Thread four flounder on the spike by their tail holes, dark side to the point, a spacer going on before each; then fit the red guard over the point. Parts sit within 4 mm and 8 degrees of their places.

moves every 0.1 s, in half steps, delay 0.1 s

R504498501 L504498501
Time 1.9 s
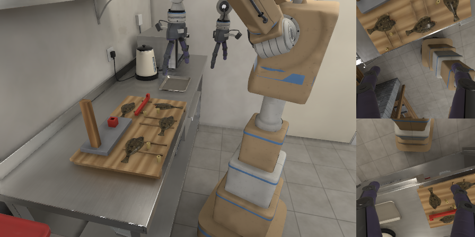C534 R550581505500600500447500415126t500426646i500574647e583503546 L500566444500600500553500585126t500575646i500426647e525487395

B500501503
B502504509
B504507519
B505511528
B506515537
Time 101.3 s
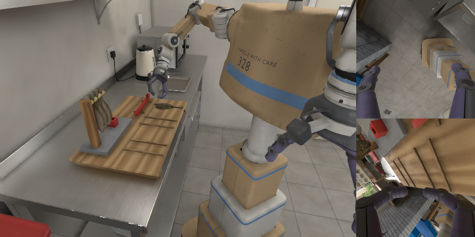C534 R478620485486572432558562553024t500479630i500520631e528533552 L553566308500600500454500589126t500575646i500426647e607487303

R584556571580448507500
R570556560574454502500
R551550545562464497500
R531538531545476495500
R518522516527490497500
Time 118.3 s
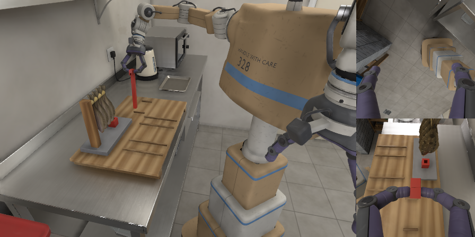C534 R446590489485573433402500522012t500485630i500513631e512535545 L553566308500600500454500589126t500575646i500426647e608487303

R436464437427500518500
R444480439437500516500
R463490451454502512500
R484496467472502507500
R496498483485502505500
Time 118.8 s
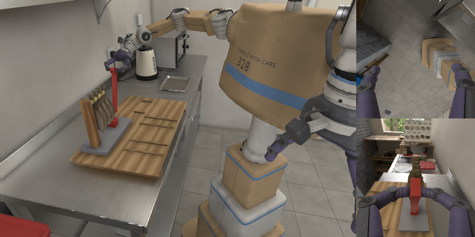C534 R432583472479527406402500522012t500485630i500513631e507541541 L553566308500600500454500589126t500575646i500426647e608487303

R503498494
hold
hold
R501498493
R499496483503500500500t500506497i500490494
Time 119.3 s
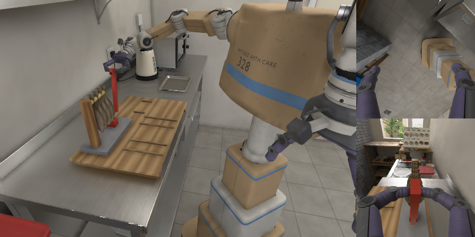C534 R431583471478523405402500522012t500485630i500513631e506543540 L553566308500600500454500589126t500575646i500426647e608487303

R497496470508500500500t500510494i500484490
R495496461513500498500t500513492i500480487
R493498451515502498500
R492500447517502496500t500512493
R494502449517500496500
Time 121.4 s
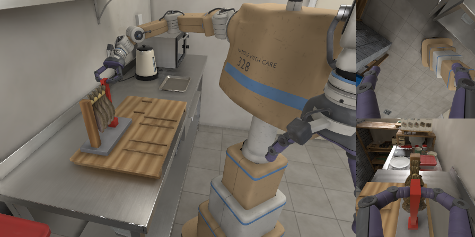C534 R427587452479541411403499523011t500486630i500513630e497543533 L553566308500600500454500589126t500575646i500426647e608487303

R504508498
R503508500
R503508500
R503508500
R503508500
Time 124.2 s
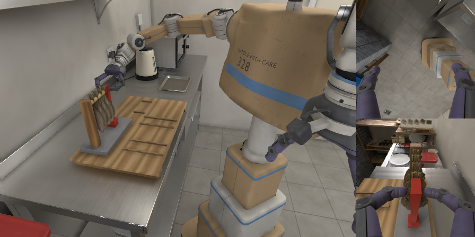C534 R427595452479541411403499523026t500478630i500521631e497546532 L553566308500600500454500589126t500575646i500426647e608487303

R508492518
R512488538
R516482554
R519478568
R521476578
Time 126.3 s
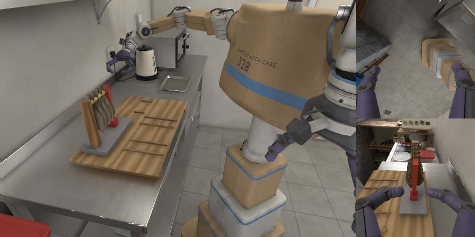C534 R433588479479541411403499523036t500473630i500526631e508539542 L553566308500600500454500589126t500575646i500426647e608487303

hold
hold
hold
hold
hold
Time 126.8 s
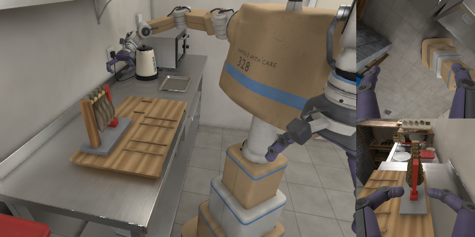C534 R433588480479541411403499523036t500473630i500526631e508539542 L553566308500600500454500589126t500575646i500426647e608487303

hold
hold
hold
hold
hold
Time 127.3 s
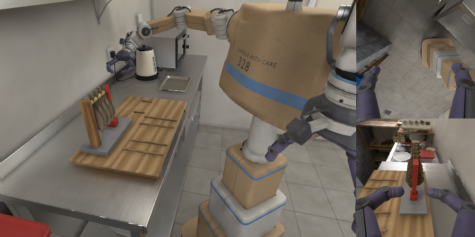C534 R433588479479541411403499523036t500473630i500526631e508539542 L553566308500600500454500589126t500575646i500426647e608487303

done
